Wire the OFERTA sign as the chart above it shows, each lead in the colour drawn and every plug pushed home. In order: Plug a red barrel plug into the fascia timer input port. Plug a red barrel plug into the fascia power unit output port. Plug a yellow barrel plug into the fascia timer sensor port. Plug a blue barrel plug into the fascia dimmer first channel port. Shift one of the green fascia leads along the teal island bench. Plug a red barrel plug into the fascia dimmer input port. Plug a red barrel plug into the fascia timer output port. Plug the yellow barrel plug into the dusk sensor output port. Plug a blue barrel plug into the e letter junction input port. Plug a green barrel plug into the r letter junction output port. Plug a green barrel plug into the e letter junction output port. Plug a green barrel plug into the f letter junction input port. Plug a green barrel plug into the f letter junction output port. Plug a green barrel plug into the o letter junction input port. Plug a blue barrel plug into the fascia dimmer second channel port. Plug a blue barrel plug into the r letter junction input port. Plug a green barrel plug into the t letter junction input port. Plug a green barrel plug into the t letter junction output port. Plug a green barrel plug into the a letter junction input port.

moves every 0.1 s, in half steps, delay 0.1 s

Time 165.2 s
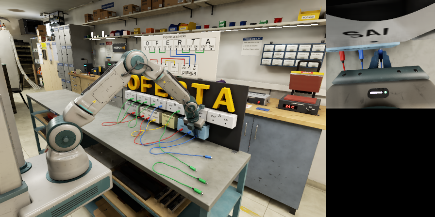C517 R553617489528591531575500433012e471512442

R512500514
R504498503
R496498497503500496500
hold
R497498495
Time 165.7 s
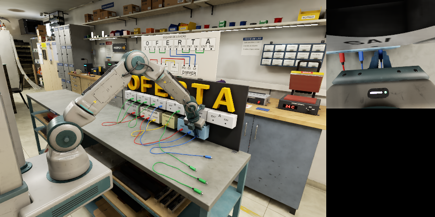C517 R553617489529590532574499433012e471511442

hold
hold
R496498497500500500519
hold
hold
hold
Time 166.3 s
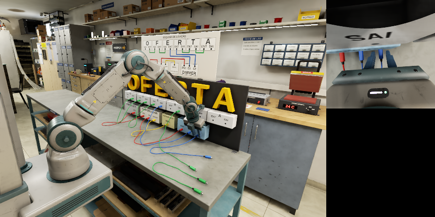C517 R553616489529590532574500433031e471511441

R499492496
R493476491
R489454480500510500500
R486436470500524500500
R490432456500540500500
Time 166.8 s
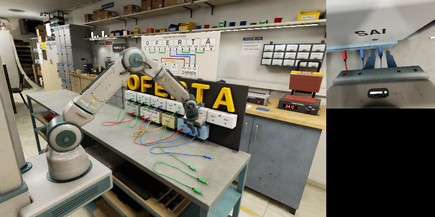C517 R552610486531590531572500430031e465505440

R498444439500554502500
R508464424500560502500
R511480417500562500500
R512494413500564500500
R512504411498564500500
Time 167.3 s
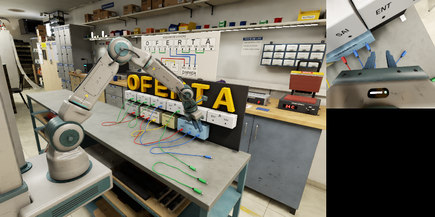C517 R552600469541590513531500405031e454500445

R511520417498562500500
R510536425498562500500
R510554441500556500500
R511566461500544500500e520558557
R513566478498528500500e524554546
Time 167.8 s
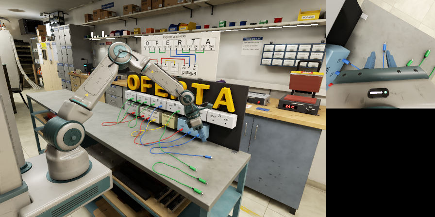C517 R555608451542590491480499402031e456509457

R512554489498514500500e523540525
R509534495e517520508
hold
hold
hold
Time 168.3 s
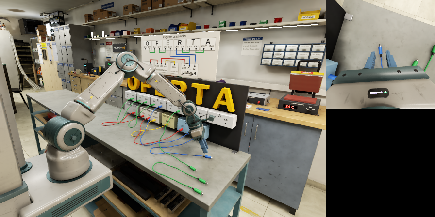C517 R557617448541590486471499404031e459515461

hold
R506514499
R510530497
R513538496500502500500
R511536495
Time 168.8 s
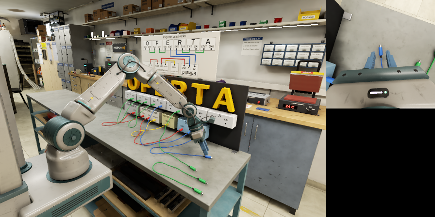C517 R558622448541590486471499404031e462517461

R508526497500500498500
R506520497
R504510499
hold
hold
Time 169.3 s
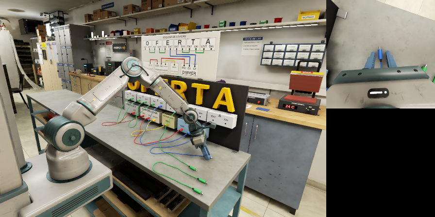C517 R560626447542590486471499404031e465520461

R500500500500500500491
hold
hold
hold
R500500500500500500479
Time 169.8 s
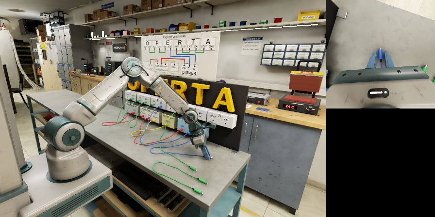C517 R560626447542590486471499404022e465520461

hold
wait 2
R498496500
R496480501
R489458505
R474432511
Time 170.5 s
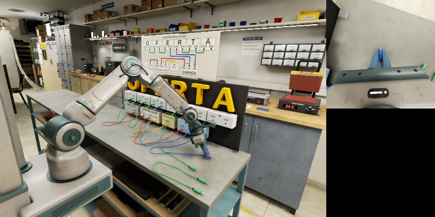C517 R559623448542590486471499404012e463518461

R459414517
R447406521
R440406524
R434412527
R427416532
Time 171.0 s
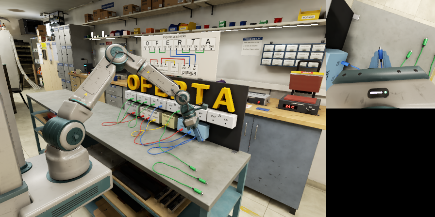C517 R546600453542590486471499404012e444504460

R422422536
R420426540500498502500
R419434546500490502500e410466482
R418444551498478500500e416464468
R424456554498468500500e430462454
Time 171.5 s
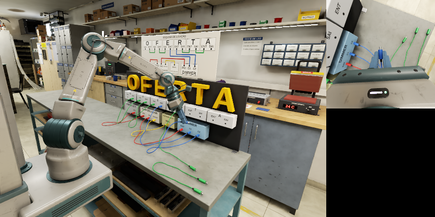C517 R526582464543590489478499403012e421494456

R430466553500464502500e447462444
R436474552500462502500
R438480554500460500500
R440482558500460500500
R440486558500460502500
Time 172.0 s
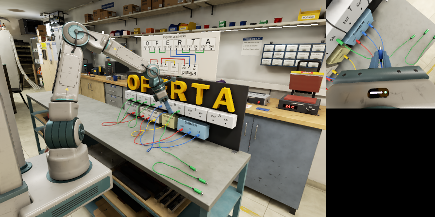C517 R510575478544590504511498401012e411486442

R443490563500460502500
R445496565500460500500
R448500570500460500500
R458506573502460500500
R478514574502460502500
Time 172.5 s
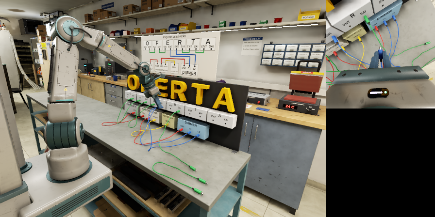C517 R496575495540590518545498410012e410484435

R500524575500460502500
R520532577500460500500
R532540579502462500500
R541542572502470500500
R546542565502478500500
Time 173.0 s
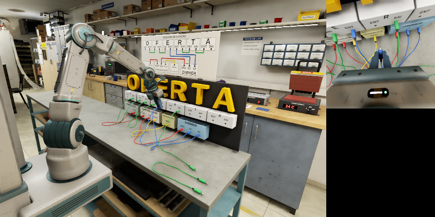C517 R501583514531590530571499429012e421490448

R541532552
R533520537
R517508521
hold
hold
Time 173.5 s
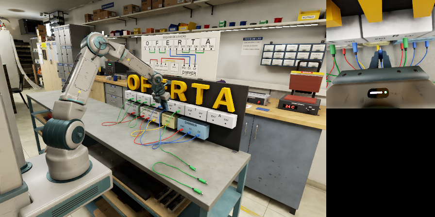C517 R507588522529590532574499433012e428495455

hold
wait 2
R510500503498498500500
R519500507498498502500
R521500511
R515500512
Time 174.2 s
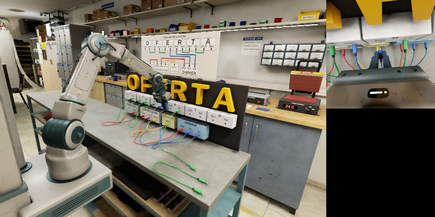C517 R510588523529591531575499433012e430497457

R512498514
R514500514
R516500518e504514519
R517500521
R516500518
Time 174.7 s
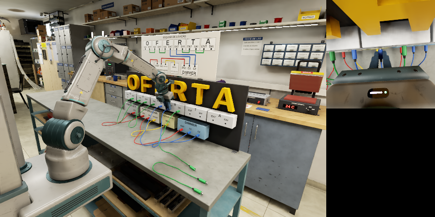C517 R512588525527591530575500433012e431500461

hold
R504500503
R496500497
R497500495
hold
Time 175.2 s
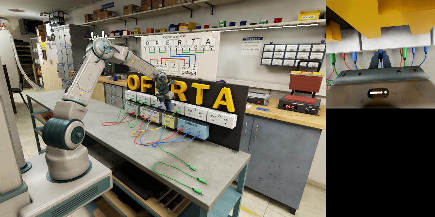C517 R513588526529591531575499433012e431499460

hold
R497500495500500500519
hold
hold
hold
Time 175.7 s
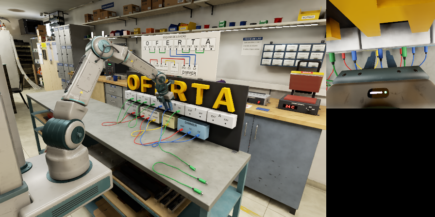C517 R512588525529590531575499433031e430498459

R496490497
R491474491
R492462471500506500500
R496462441500512500500
R508476414500524500500
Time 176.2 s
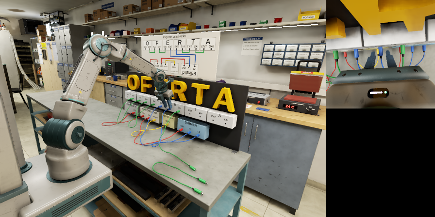C517 R511583522530590531573499432031e427494454

R520496398500538500500
R529512391498552500500
R531518389498560500500
R531516389500564500500
R532516387500564500500e479510523
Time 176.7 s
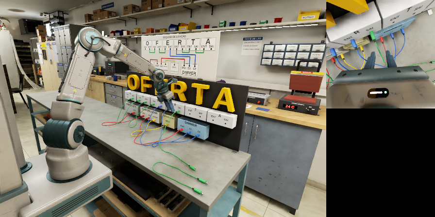C517 R516583496540590517541499409031e422491450

R532516387498564500500
R529516389498564500500
R529516389500566500500
R530518387500566500500
R529522389498564500500
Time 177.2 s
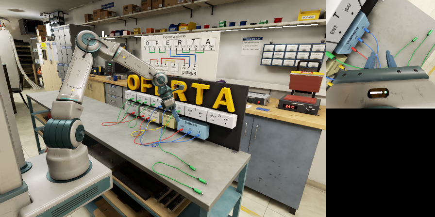C517 R524587467543590493486499401031e421496459

R529526391498564500500
R527532393498564500500
R524540396500564500500
R523554404500560500500
R522570416500552500500
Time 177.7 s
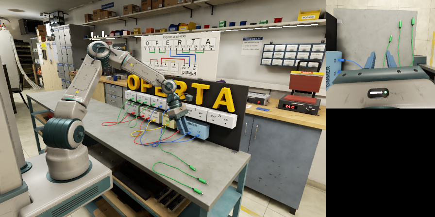C517 R530593443534590473439499420031e429505468

R517580434498540500500e566564533
R512582455498526500500e555558526
R508572473500514500500e542544516
R508556485e532526504
R505534491
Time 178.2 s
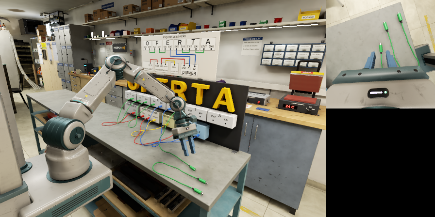C517 R534614427524590463417499444031e447521475

R503516496
hold
hold
hold
hold
R503514496
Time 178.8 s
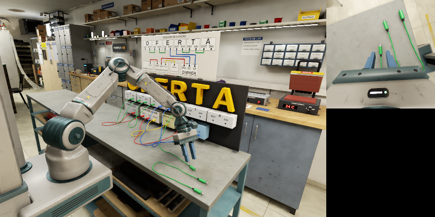C517 R534617426524590463417499444031e448521475

R505528491498500498500
R508536487
R508534489
R507528491
R505520495500500500491
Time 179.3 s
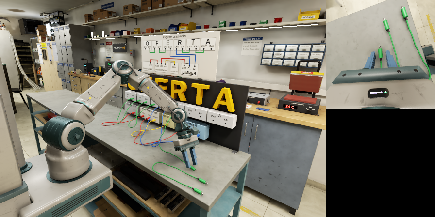C517 R536625424524589462417499444031e452525475

R503510496
hold
hold
R500500500500500500479
hold
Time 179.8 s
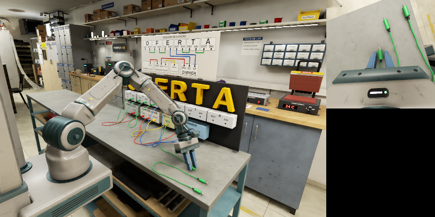C517 R536626424525589462417499444012e453525474

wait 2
R500496502
R497480506
R494460515500498500500
R490436531500488500500
R486420546500474500500
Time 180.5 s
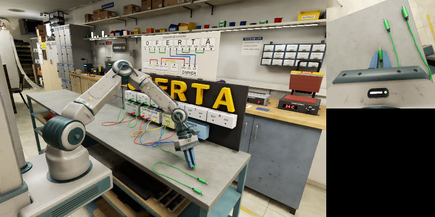C517 R536621426525589463418499443012e448521474

R486416559500456500500
R485420565500442500500
R487426567500436502500
R488430571500434502500
R488436573500434500500
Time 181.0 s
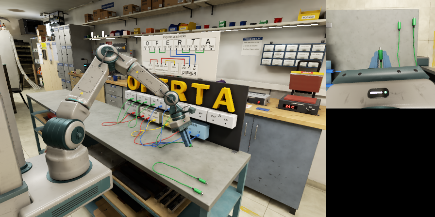C517 R532601441538590477451499413012e433502463

R488438575500434500500
R484438574500434500500
R480442576502434500500e478454424
R463456576502434500500
R452470574500434502500
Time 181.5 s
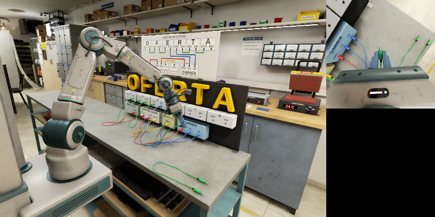C517 R528586460544590502506499400012e426489444

R461484581500432502500
R484492589500434502500
R518500593502436500500
R540506592502438500500
R553518582502452500500
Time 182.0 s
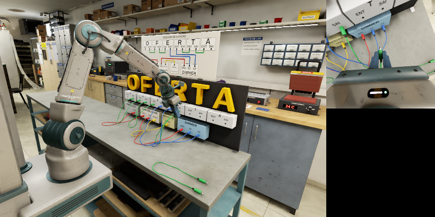C517 R524583482535590525560499420012e433488439

R555526572502470500500
R545526555500486500500
R533518539500494500500
R518508519
R507502507
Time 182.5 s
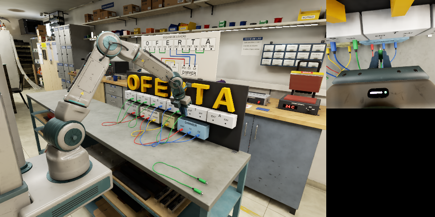C517 R535588497529590532575500434012e445496447

hold
hold
hold
R510502503
R517502508498500502500
R521502511
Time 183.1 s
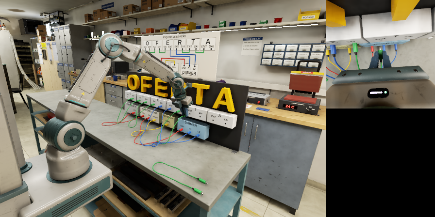C517 R536588497529590532575500433012e446497448

R515500512
R513498512
R512498514
R514500516
R518500519
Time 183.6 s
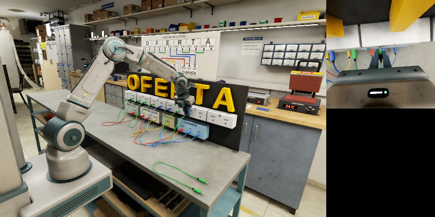C517 R540588500528591530575500433012e449500451

R516500518
R512500514
R502500502
R497500495
R495500495
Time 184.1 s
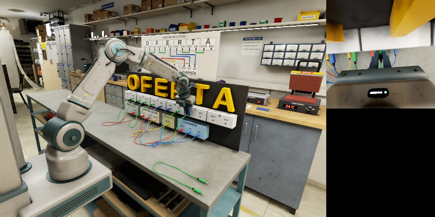C517 R541588501528591530575500433012e449501451

hold
hold
R500498500
R503498505500500502519
R500498500500500500500e497502508
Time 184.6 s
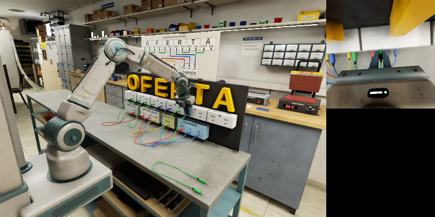C517 R541588501528591531574500433016e449501451

R497500495
R493500493
R497496495
R495482493
R488468482500502500500
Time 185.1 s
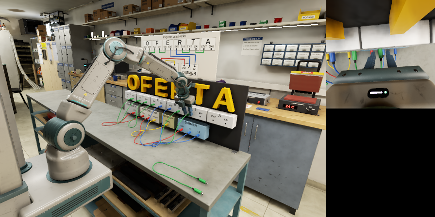C517 R540587500528591531575499433031e448500450

R484462453500508500500
R486470425500518500500
R495492402500532500500
R501514391500546500500
R503526385500554502500
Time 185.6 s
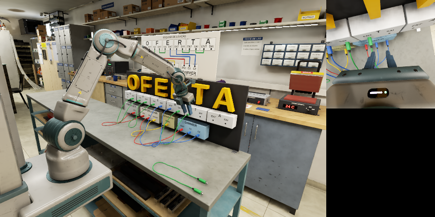C517 R538583481535590525559499419031e440492443

R504528383500558500500
R506526382498560500500
R504528383498562500500e487506520
R503530385498562500500e492512529
R502530383500562500500e500516530
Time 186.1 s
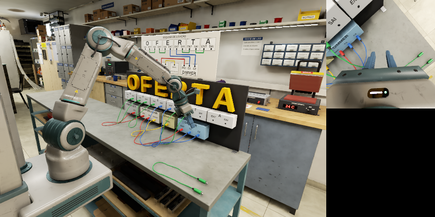C517 R538589452543590504511499401031e437492445

R504530381500560500500e510520534
R504532383500560500500e519526537
R501536387498560500500e529532538
R499540387498560500500
R501548391498556500500
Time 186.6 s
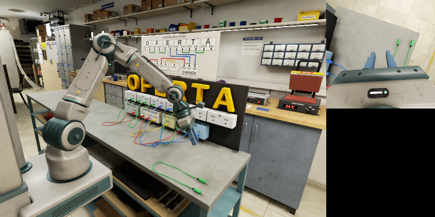C517 R539598423539590482459499409031e443499453

R501558401498548500500
R504568424500534500500
R507572448500522500500
R508562471
R508546487
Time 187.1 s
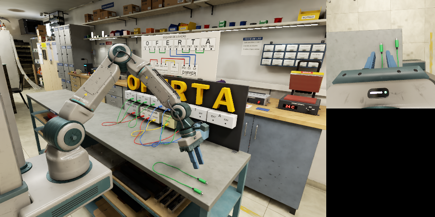C517 R540614405532590471436499423031e457508455

R505524495
hold
hold
hold
hold
R505514497
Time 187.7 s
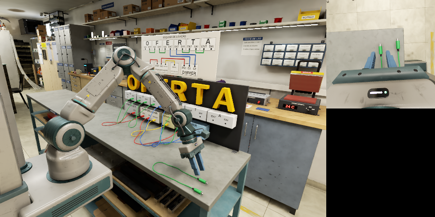C517 R540617405533590471436499423031e459509454

R509528493500500498500
R512536489
R509534491
R507528495
R507520495498500500491
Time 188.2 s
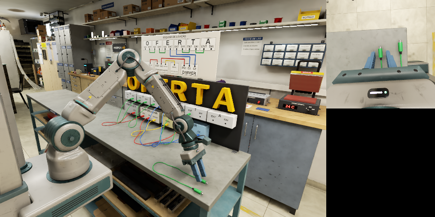C517 R542625403533590471436499423031e465512451

R504510499
hold
hold
R500500500502500500479
hold
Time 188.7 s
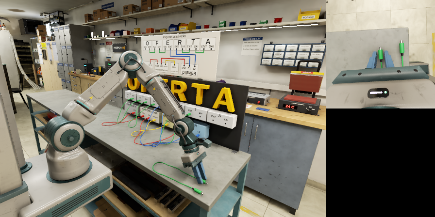C517 R543626403533590471436499423012e466514452

R500500500500500500500
hold
R498496500
R498478500
R500456500500498500500
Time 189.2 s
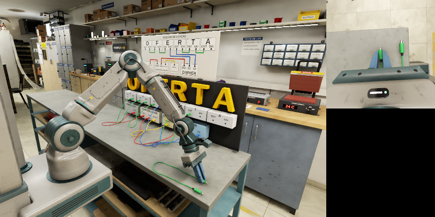C517 R543625403533590471436499423012e465513452

R502424502500488500500
R501402508500478500500
R500398532500460500500e436434465
R500410563500446500500
R499430593500438500500
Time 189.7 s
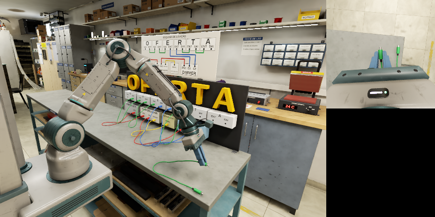C517 R543603409540590480458499409012e452499445

R497446611500434500500
R498460621500432502500
R497466625500432502500
R497470625502432500500
R493472624502432500500
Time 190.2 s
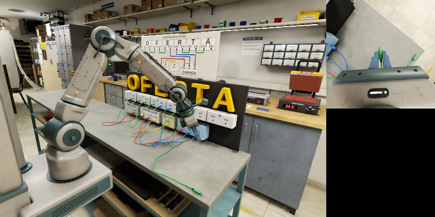C517 R542592439543590505515499401012e443491436

R493472624502434500500
R493472624500434500500
R495472624500436500500
R500474619502442500500
R514490607502456500500
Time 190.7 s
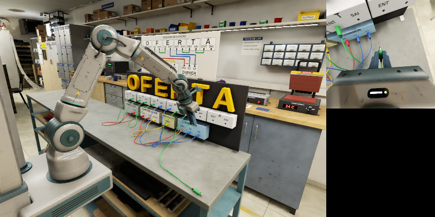C517 R541586470533590527565499424012e446491434

R528508591502472500500e541534540
R533518567500488500500
R530516544500496500500
R518508519
hold
